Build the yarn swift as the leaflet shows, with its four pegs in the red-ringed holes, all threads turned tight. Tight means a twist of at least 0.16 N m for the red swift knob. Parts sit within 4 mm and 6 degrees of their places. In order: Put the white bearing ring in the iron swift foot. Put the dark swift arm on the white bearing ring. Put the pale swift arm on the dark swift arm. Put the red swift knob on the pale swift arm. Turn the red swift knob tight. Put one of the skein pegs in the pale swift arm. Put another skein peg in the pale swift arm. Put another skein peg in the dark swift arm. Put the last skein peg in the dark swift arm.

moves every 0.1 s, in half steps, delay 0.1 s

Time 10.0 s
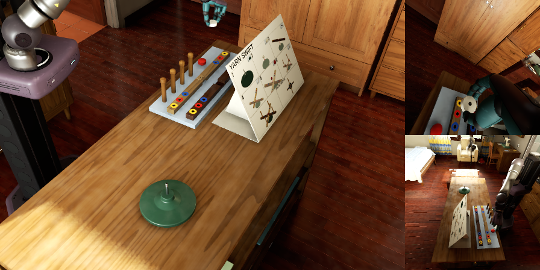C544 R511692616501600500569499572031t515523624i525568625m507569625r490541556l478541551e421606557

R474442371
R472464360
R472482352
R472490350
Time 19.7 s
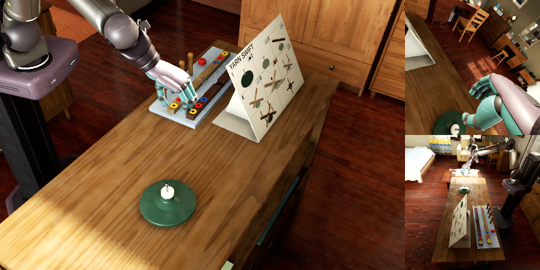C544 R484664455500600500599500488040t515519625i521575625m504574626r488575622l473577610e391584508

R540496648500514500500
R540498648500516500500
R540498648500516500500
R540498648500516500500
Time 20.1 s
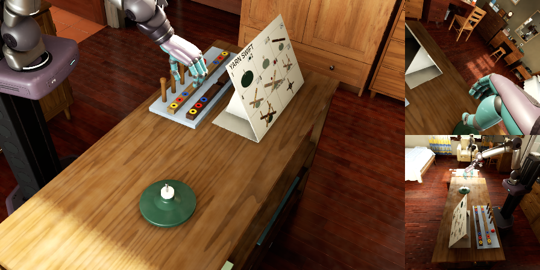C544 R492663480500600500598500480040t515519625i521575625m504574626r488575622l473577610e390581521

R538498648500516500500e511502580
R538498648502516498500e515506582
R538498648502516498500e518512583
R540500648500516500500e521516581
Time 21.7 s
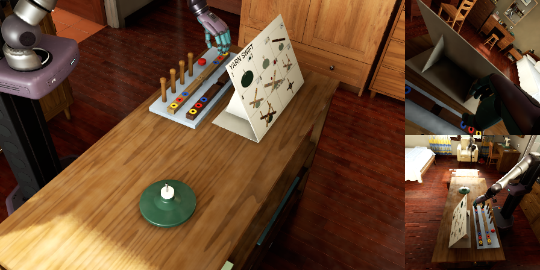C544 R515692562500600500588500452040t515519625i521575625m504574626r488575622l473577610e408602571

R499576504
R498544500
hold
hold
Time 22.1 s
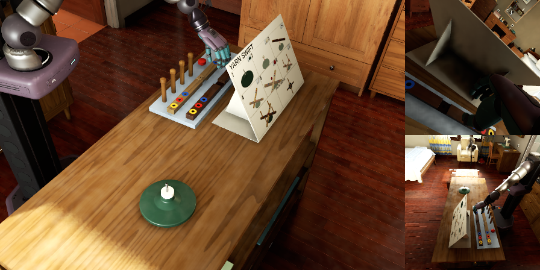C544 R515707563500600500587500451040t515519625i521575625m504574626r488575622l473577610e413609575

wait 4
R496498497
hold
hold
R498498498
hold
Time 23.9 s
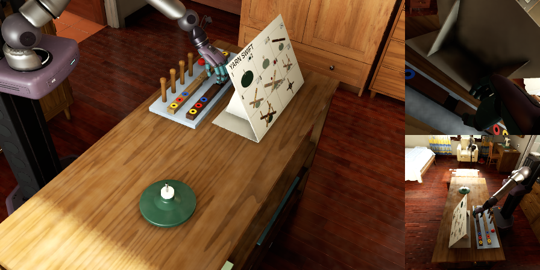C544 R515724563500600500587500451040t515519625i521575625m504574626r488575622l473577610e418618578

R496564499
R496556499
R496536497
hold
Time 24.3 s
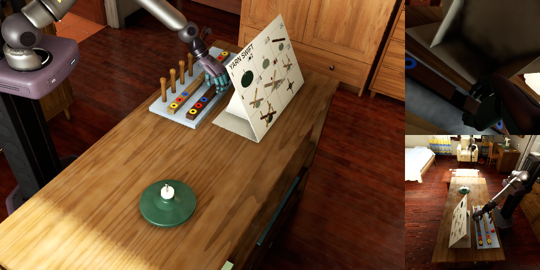C544 R515735563500600500587500451040t515519625i521575625m504574626r488575622l473577610e421626580

hold
R498498500
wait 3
Rt500512500i500489501m500488500r500488500l500490500
hold
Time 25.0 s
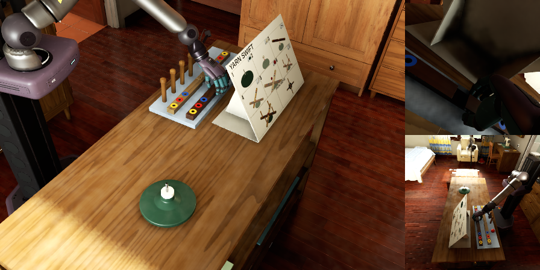C544 R515736563500600500587500451040t515519625i521575625m504574626r488575622l473577610e422627581

Rt500507500i500490500m500494500r500493500l500490499
Rt501508497i500496498m500497498l500493500
Rt502524492i499490496m500494497r500497499l500496500
Rt504536486i499484494m500491496r500496499
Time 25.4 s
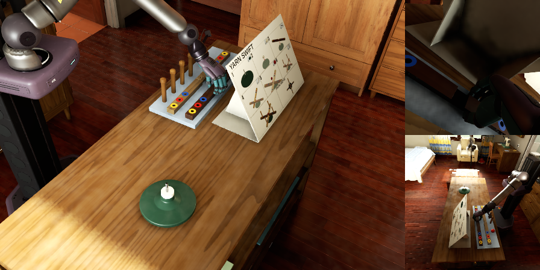C544 R515736563500600500587500451028t515523625i521567626m504567626r487567622l473566609e422627581

R498484498t504540484i499481494m500489496r500495498l500497499
R498460498t504539483i499480493r501494498
R498426500m501488495
R498396500t502537484r501496499
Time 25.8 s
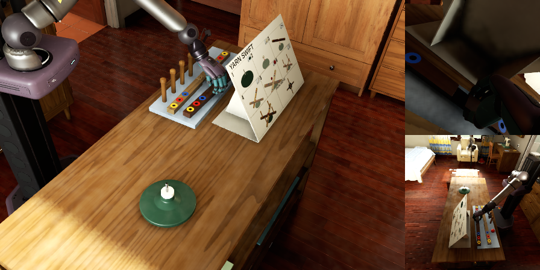C544 R515734563500600500587500451026t517527624i520568626m503567626r487566621l472562609e421626580

R498378500t501535485m501489496
R498370498t500534486l500501500
R498368498t499533486i501480493
R497368495
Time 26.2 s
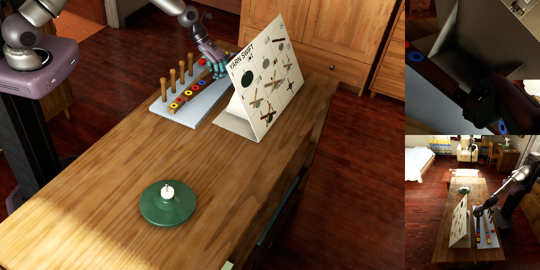C544 R515718563500600500587500451025t518527624i520568626m504567626r488565621l472561609e416614577

R496368491t499532487m501490496
R493368482500498500500t499532488i499481494
R490368467500496500500i499482494
R487370453500494500500
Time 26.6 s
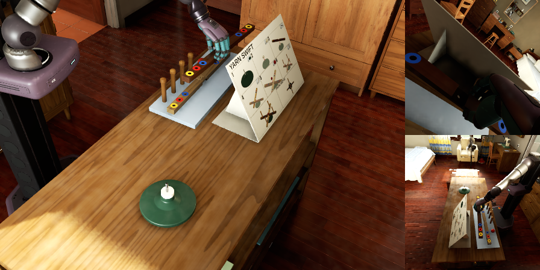C544 R515696562500600500587500451026t517526624i521567625m504567626r488566622l473563609e409603571

R483380431502492500500
R476394412502490500500
R471414388502488500500
R466436371500484500500t498532487l501500500
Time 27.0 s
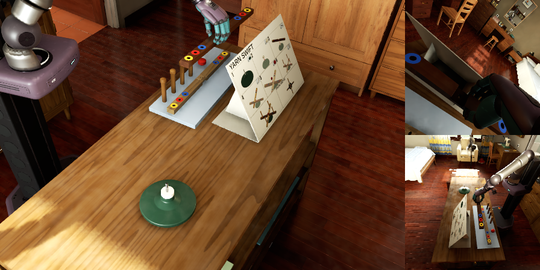C544 R513673551500600500589500455026t516526624i521567625m504567626r488566622l473563609e402592561

R464460359500484500500
R462478352502482498500
R460490350502482498500
R460496348502482498500
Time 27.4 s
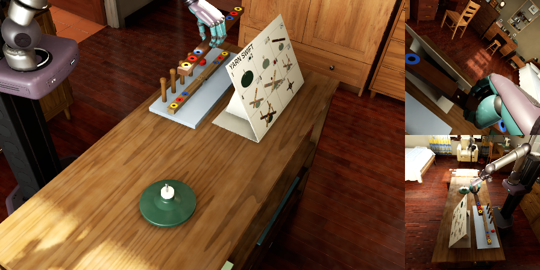C544 R507665528500600501593500464026t515526624i521567625m504567626r488566622l473563609e397584546

R460496348500482500500
R461498346502482500500
R461496346502482500500
R459498345502482498500
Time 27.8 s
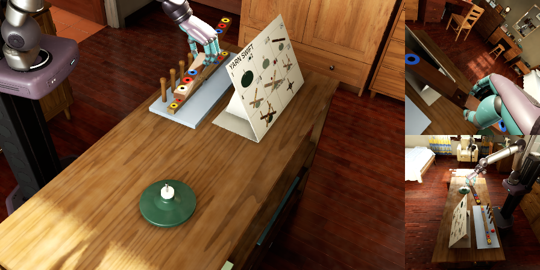C544 R501665503500600501597501474026t515526624i521567625m504567626r488566622l473563609e394582530

R459496345500482498500
R459496345500482498500
R461498346500482498500e510524418
R461500346502482498500l499500500
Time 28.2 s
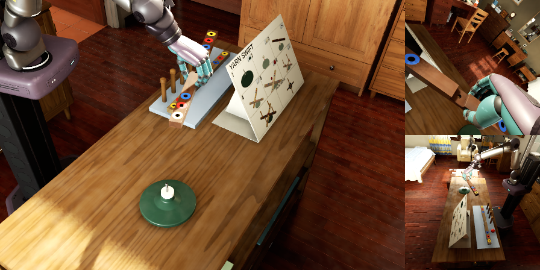C544 R495664480500600502599500483026t515526624i521567625m504567626r488566622l473563609e393583515

R462508350502482498500
R461518354500482500500
R464538363500484500500
R466556373500486500500
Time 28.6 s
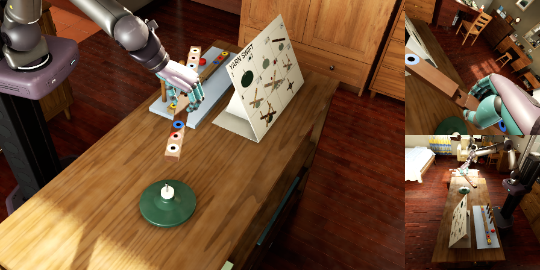C544 R488666450500600503600500495026t515526624i521567625m504567626r488566622l473563609e395589501

R470576390500488498500
R475592410500490498500
R481604429500492498500
R486612446500494500500
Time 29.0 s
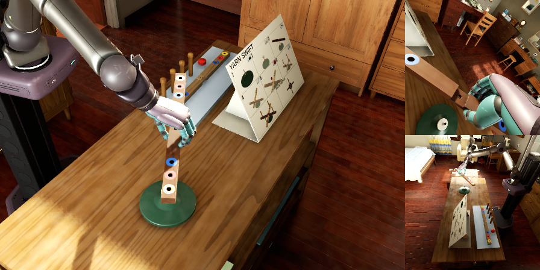C544 R483678430500600503600500503026t515526624i521567625m504567626r488566622l473563609e398599485

R489616461500496500500
R492616476500496500500
R492606486
R495588495
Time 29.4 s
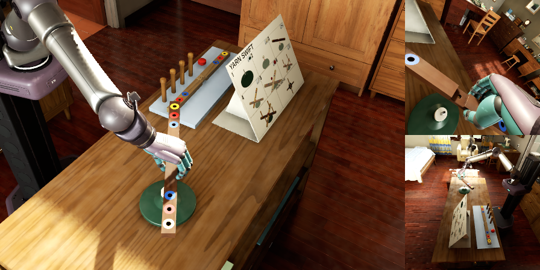C544 R482698422500600504600500506026t515526624i521567625m504567626r488567622l473563609e400611475

R496560499
R498530502
hold
hold
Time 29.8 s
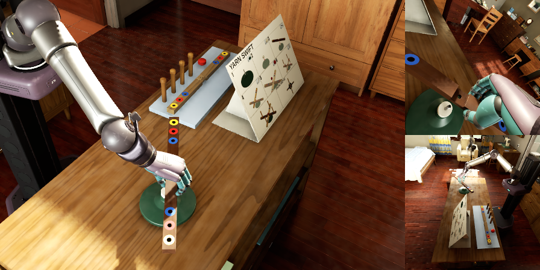C544 R481710421500600504600500507026t515526624i521567625m504567626r488567622l473563609e401617471

hold
hold
R500498502
R499498504
R499498506
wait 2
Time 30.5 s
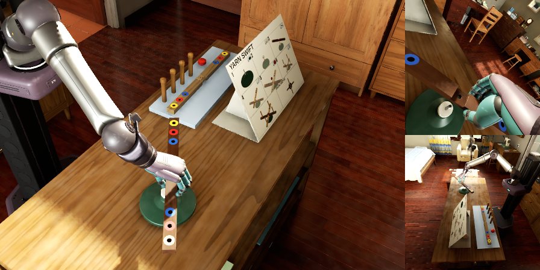C544 R481711421500600504600500507026t515526624i521567625m504567626r488567622l473563609e401617471

R500496502
hold
R498498502
R485504501
R475512501498500500500
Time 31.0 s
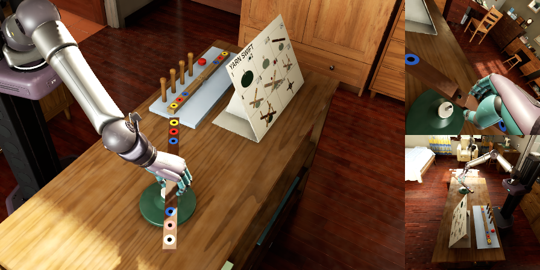C544 R481711421500600504600500507026t515526624i521567625m504567626r488567622l473563609e401616471

R473520501496500501500
R479524502e500502498
hold
R493508503
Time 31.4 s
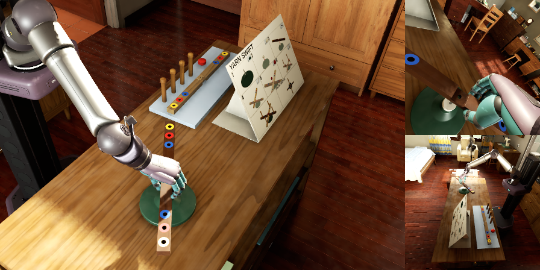C544 R478714421500600502600500507026t515526624i521567625m504567626r488567622l473563609e399616470

hold
hold
hold
R500500502
R500504502
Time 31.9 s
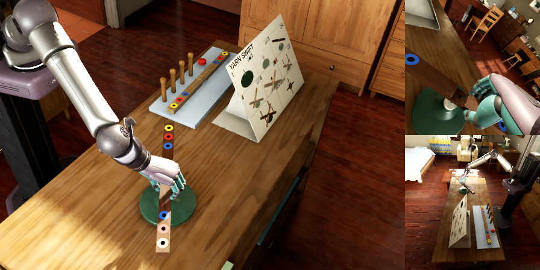C544 R477715421499600502600500507026t515526624i521567625m504567626r488567622l473563609e400616470

R500510502t498532487r500495498l501499500
R498516502
R498522502
R498522502
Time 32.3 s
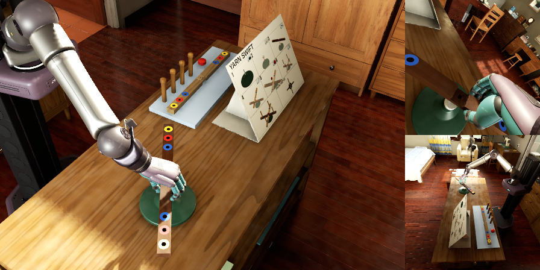C544 R477717421499600502600500507026t514526624i521567625m504567626r488567621l473564609e400617470

R498516502
hold
hold
Rt500533487l499500500
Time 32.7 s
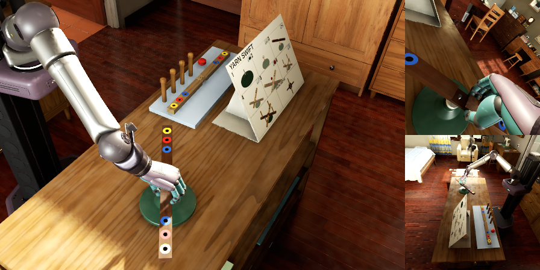C544 R477720421500600502600500507026t514526624i521567625m504567626r487567621l473563609e400619468

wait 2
R500494502496502499500
R499490504492506500500
R499488504
R499492504
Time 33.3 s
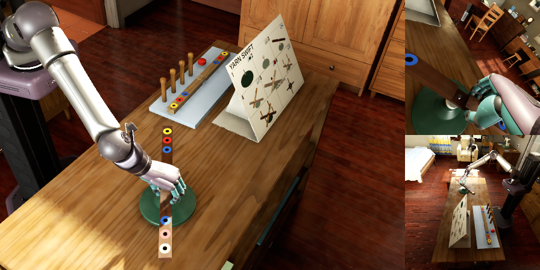C544 R477720421500600500600500506026t514526624i521567625m504567626r487567621l473563609e400618469

R500496502
R500502502t501533487
R500504502
R500506502
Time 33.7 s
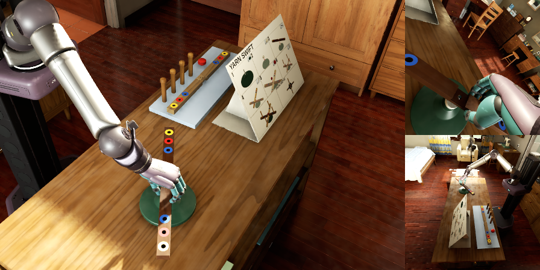C544 R477720421499600498600501504026t514526624i521567625m504567626r487567621l473563609e400617470

hold
hold
hold
R498506502
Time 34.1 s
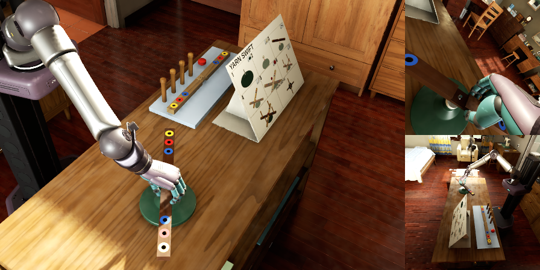C544 R477721421499600498600501504026t514526624i521567625m504567626r487567621l473563609e400617470

R498514502502500500500
R498522502
R500522502502500498500
R500514502
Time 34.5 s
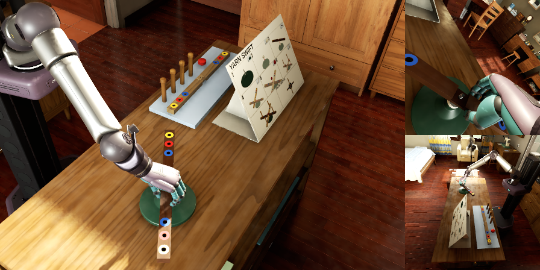C544 R477724421499600499600501504026t514526624i521567625m504567626r487567621l473563609e401619469

hold
Rt502534487
R498498502
hold
hold
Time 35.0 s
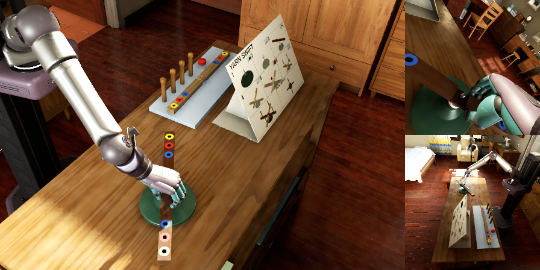C544 R477725421500600499600500504026t514526624i521567625m504567626r487567621l473563609e401620468

hold
R498498502t501518495i500491498m500495498r500497499
Rt499500500i500499500m500499500r500499500
Rt500498500i500502500m500502500r500502500l500502500
Rt500496500i500504500m500504500r500505500l500504500
Rt500491500i500511500m500511500r500507500l499515500
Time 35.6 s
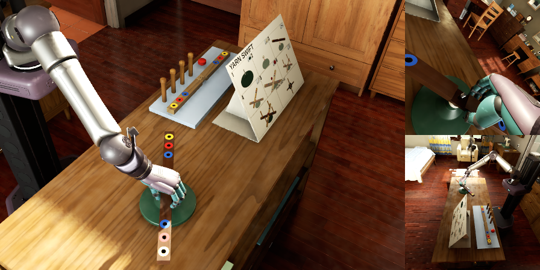C544 R477725421500600499600500504030t514523625i521569625m504569626r487568622l473564609e400620468

Rt500491500i500510500r500509500l500513500
Rt500495500i500505500m500505500r500506500l500510500
Rl500504500
Rt501501500
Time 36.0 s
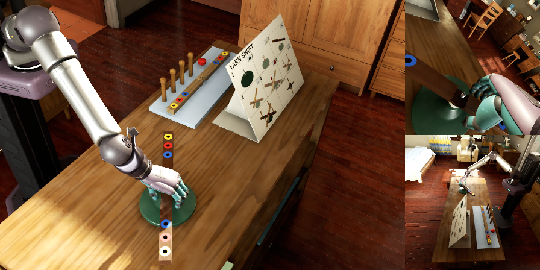C544 R477725421500600499600500504047t514515625i521578626m504578626r487578622l472579609e401620468

Rl500501500
R500486502
R500462502
R501440515500502500500
R505424540500504500500
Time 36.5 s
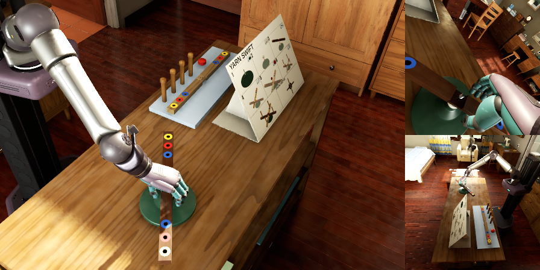C544 R477722421500600499600500504046t515516625i521578626m504578626r487578622l473579609e400619468

R508432575500508500500
R514450609500510500500
R517472632500514500500e504430574
R519486642500514500500e509440577
